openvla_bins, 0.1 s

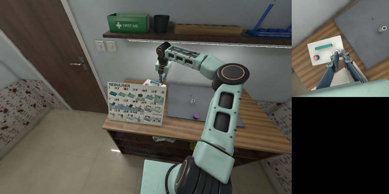R 138 -136 804, 12 49 86, 87 36 -33, 14. Base. Camera 690, 0 -69 -72

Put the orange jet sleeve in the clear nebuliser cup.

124 126 133 128 129 128 0 128 128 128
